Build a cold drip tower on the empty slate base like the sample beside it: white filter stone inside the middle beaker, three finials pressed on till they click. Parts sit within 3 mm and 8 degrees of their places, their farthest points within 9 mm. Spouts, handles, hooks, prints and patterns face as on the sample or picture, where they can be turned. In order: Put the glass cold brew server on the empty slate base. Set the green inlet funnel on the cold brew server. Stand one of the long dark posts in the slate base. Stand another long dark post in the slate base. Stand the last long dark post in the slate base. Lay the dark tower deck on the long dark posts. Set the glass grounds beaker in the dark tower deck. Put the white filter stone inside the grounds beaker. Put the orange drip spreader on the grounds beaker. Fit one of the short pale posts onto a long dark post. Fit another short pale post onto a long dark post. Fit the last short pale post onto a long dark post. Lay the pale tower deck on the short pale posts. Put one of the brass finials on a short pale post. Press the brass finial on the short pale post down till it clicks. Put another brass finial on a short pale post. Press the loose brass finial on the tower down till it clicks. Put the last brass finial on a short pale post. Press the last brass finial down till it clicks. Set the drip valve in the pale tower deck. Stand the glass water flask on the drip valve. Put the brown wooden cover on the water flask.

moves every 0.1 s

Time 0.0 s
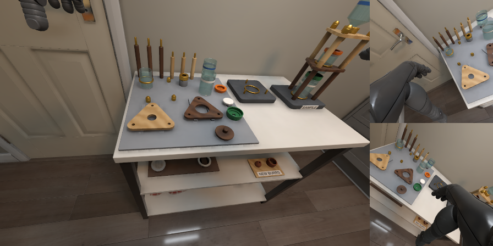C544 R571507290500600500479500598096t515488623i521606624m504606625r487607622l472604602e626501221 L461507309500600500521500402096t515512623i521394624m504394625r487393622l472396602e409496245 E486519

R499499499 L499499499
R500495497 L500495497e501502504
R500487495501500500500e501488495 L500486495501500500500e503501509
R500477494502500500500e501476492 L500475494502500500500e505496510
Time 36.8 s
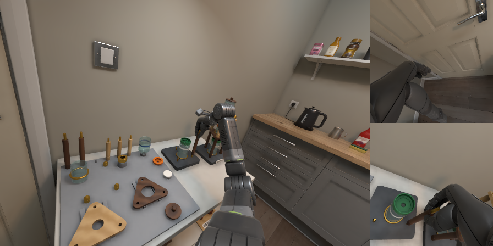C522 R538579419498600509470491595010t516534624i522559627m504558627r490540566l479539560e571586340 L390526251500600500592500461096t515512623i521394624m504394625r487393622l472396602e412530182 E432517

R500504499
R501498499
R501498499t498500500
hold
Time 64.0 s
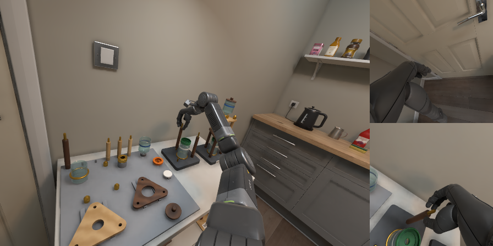C522 R515576429498600502440497580020t515529625i524564626m506565626r490541566l479539560e563564349 L390526251500600500592500461096t515512623i521394624m504394625r487393622l472396602e412530182 E432517

R501495499
hold
hold
Rt500501500i500498500m501499500
Rt500505500i500493500m501495500
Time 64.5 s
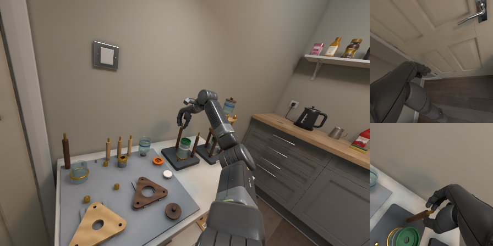C522 R515575429500600500440500580020t515529625i524564626m506565625r490541566l479539560e562562350 L390526251500600500592500461096t515512623i521394624m504394625r487393622l472396602e412530182 E432517

Rt500505500
Rt500505500i500495499m500494500
Rt500502499i499497499m500498499
Rt501508497i499495498m499496498r500500499l500500499
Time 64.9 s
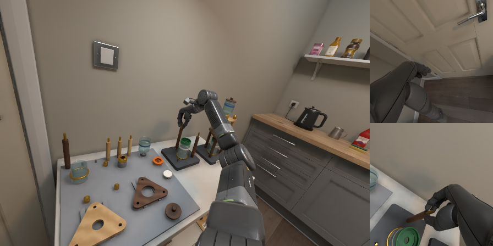C522 R515575429500600501440499580008t515535624i524557625m507558625r490541566l479539560e562562350 L390526251500600500592500461096t515512623i521394624m504394625r487393622l472396602e412530182 E432517

Rt500502500i500499500m500498500r500499500l501500500
R501500498t500507498i500497499m500496499r500500499l500500499
R501503498t501510497i499496499m500495498r500500497l501500497
R501504498t501508497
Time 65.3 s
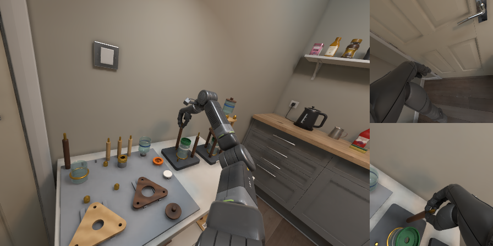C522 R515575429500600501440499580000t515540623i524554625m506555624r490541565l479539558e562563349 L390526251500600500592500461096t515512623i521394624m504394625r487393622l472396602e412530182 E432517

R501506498t500505499i499497499m500498499r500500497
R502508499t501505498m500498499r500500497l501500498
R502510499t501506498i499496499m500497499l500500498
R503510498t501508497i499495498r500500497l500500498
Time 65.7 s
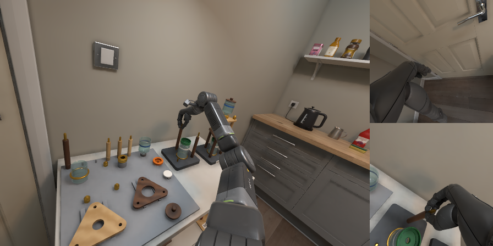C522 R515577430499600501440498580000t516540623i523554625m506554623r490540561l479539555e563564350 L390526251500600500592500461096t515512623i521394624m504394625r487393622l472396602e412530183 E432517

R503510498t500510497r500500497l500500498
R503511498l500501498
R503512498i499495498r499501498
R503512499t500509497m500499501l500501499
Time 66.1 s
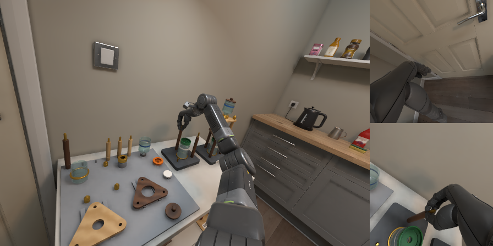C522 R515579429499600502440498580000t516540623i523554625m506554623r490540558l479540553e563566349 L390526251500600500592500461096t515512623i521394624m504394625r487393622l472396602e412530183 E432517

R502511499
R502511499t500507497i499496498m500500501r500501499l500501499
R502514499t499506498i499496499
R503516499m500501502r500501499l500501499
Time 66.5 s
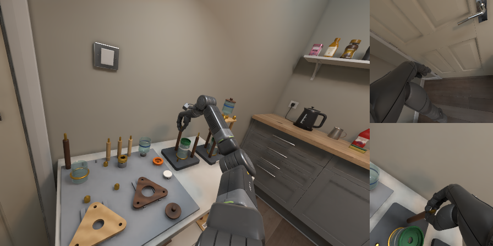C522 R515580430499600502439497580000t516539623i523554624m506554622r490542557l478541552e563567350 L390526251500600500592500461096t515512623i521394624m504394625r487393622l472396602e412530183 E432517

R502499499499500499500t501510496i499495498m500497500r500501499
Rt501511496
Rm500496499r500501499
hold
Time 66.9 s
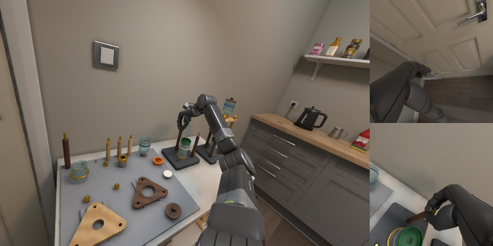C522 R515580429499600502439498580000t516539623i523554625m506554623r490543556l478542551e563566349 L390526251500600500592500461096t515512623i521394624m504394625r487393622l472396602e413530182 E432517

hold
hold
R502499498498500499500t500506498i499497499m500498499
R502498498t500501500i500499500m500499500
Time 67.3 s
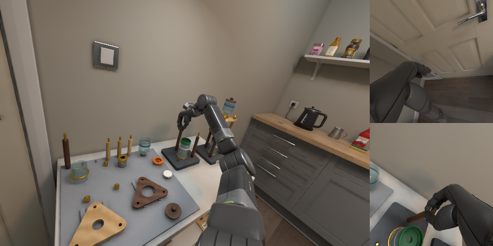C522 R515580429500600501439499580000t516539623i523554625m506554623r490543556l478542551e563566349 L390526251500600500592500461096t515512623i521394624m504394625r487393622l472396602e412530182 E432517

Rt500499500i500501500m500501500
Rt500498500i500502500m500502500
Rt500498500i500503500m500503500
R501497499t500497500i500503500m500503500
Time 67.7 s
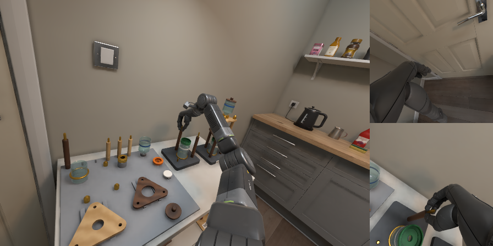C522 R516579429500600500439500580004t516537623i523556625m506556623r490543556l478542551e563566349 L390526251500600500592500461096t515512623i521394624m504394625r487393622l472396602e412530182 E432517

R501491499t500491500i500510500m500510501r500499502l500499501
R500484498t499489500i500511500m500511501r500498506l501498505
R498477497t499491501m500509502r500499505l500499504
R495474495t499495501i500505501m500505501r500499503l500499503
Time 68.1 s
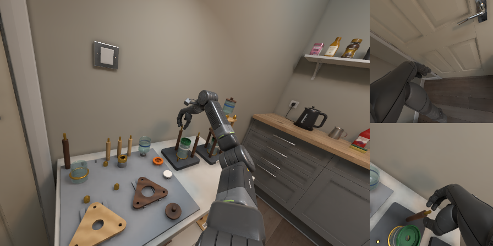C522 R515574428500600500439500580025t515527624i524567625m506567625r490541561l478540555e562563349 L390526251500600500592500461096t515512623i521394624m504394625r487393622l472396602e412530182 E432517

R482480488501498500500r500500502l500500502
R468488479501497500500t500499500r500500502
R458495473500496500500r500500502l501500502
R454496471500496500500r500500502
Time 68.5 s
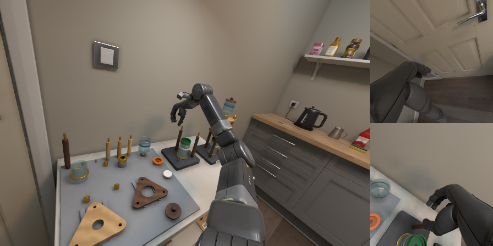C522 R503569421500600501437500577030t515525624i524569626m506569625r490541563l478540557e561559350 L390526251500600500592500461096t515512623i521394624m504394625r487393622l472396602e412530182 E432517

R454497471499496501500r500500502l500500502
R455498470499496501500r500500502l500500502
R455499470500495500500
R455500471500495500500r500499501
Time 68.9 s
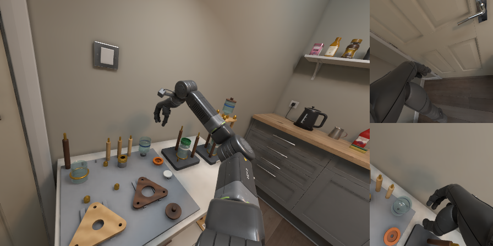C522 R484569410501600500432500573030t515525624i524569626m506569625r490541565l478539559e558554351 L390526251500600500592500461096t515512623i521394624m504394625r487393622l472396602e412530182 E432517

R454500471500496501500r500499501
R454500471500496501500
R454500470500495501500e479479503
R455500471500495501500e477480502
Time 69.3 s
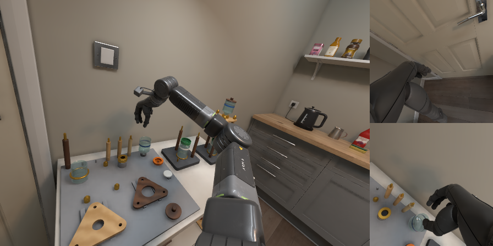C522 R464569398500600500427500569030t515525624i524569626m506569625r490540566l478539559e551545352 L390526251500600500592500461096t515512623i521394624m504394625r487393622l472396602e413530182 E432517

R454500470500496501500e474479501
R455500471500496500500e471479500
R455500471500496500500
R454500471500496501500
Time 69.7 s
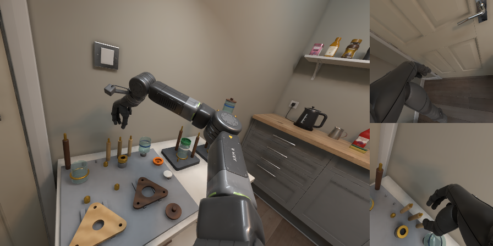C522 R445570386501600500423500564030t515525624i524569626m506569625r490540566l478539559e539536352 L390526251500600500592500461096t515512623i521394624m504394625r487393622l472396602e413530182 E432517

R455501471500496501500
R454501471500495501500
R455501471500495500500
R456501471500496500500
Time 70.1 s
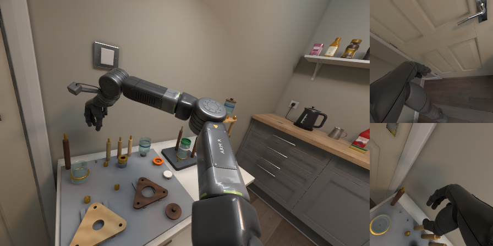C522 R425572374500600500419500559030t515525624i524569626m506569625r490540566l478539559e523529350 L390526251500600500592500461096t515512623i521394624m504394625r487393622l472396602e413530182 E432517

R459500473500496501500
R464500477500497501500
R475500483500498500500
R484500488500498500500
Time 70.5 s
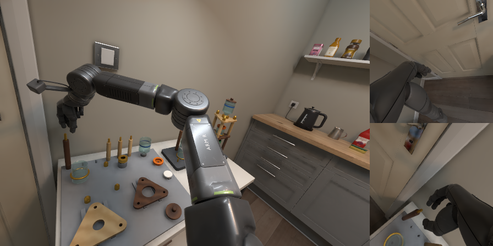C522 R410572365501600500417501555030t515525624i524569626m506569625r490540566l478539559e510526346 L390526251500600500592500461096t515512623i521394624m504394625r487393622l472396602e413530182 E432517

R493499494
R498498498
hold
hold
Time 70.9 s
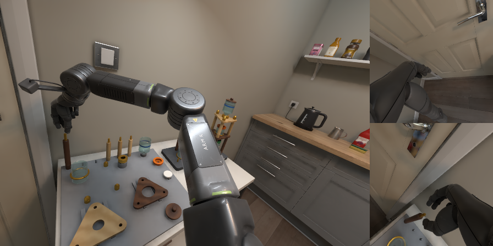C522 R408573364500600500416501554030t515525624i524569626m506569625r490540566l478539559e508526345 L390526251500600500592500461096t515512623i521394624m504394625r487393622l472396602e413530182 E432517

R501504499
R501511499
R501518499501500501500
R500522499
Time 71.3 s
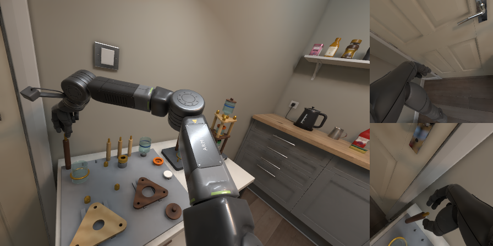C522 R408578364500600500416499554030t515525624i524569626m506569625r490540566l478539559e508527346 L390526251500600500592500461096t515512623i521394624m504394625r487393622l472396602e413530182 E432517

R500523499e498511504
R500520499e497510503
R501515499e498507502
R501511498e498507502
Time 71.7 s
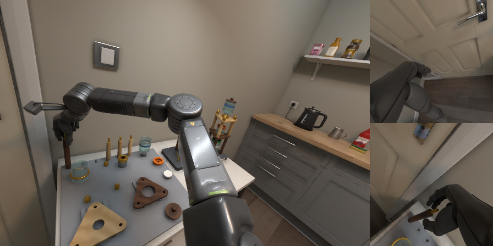C522 R408586364500600500416499554030t515525624i524569626m506569625r490540566l478539559e508530347 L390526251500600500592500461096t515512623i521394624m504394625r487393622l472396602e413530182 E432517

Re499504501
R501500499
hold
hold
Rt501507500i498496500m498496501
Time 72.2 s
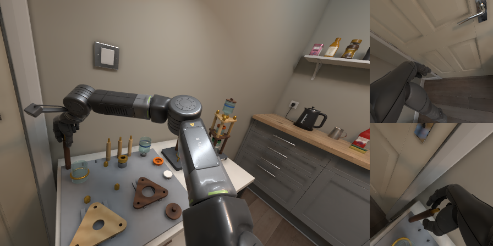C522 R408587364499600500416499554030t515525624i524569626m506569625r490540566l478539559e508531347 L390526251500600500592500461096t515512623i521394624m504394625r487393622l472396602e413530182 E432517

hold
Rt501507500
Rt500504500i500497500m499496500
Ri500497500
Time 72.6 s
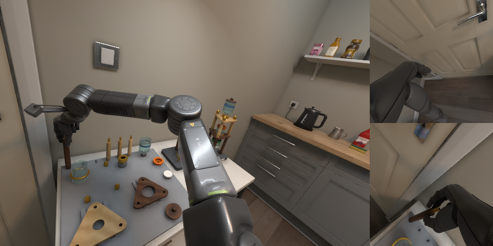C522 R408587364499600500416499554018t516532624i522565626m504565626r490540566l478539559e508531347 L390526251500600500592500461096t515512623i521394624m504394625r487393622l472396602e413530182 E432517

Ri500497500m499496500
Ri500497500m500496500
Rt500501500i500497500m500496500
Ri500497500m500496500
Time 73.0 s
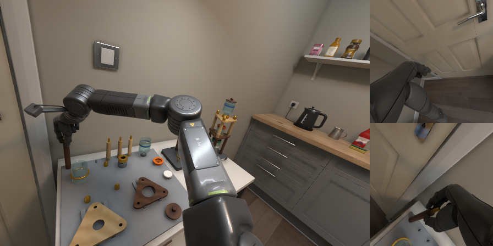C522 R408587364499600500416499554013t516533624i522562626m504560626r490540566l478539559e508531347 L390526251500600500592500461096t515512623i521394624m504394625r487393622l472396602e413530182 E432517

Rt500502500i500497500m500496500
Rt500504500i499497500m500495500
Rt500505500i499497500m501495499
R500498499t500507499i499497500
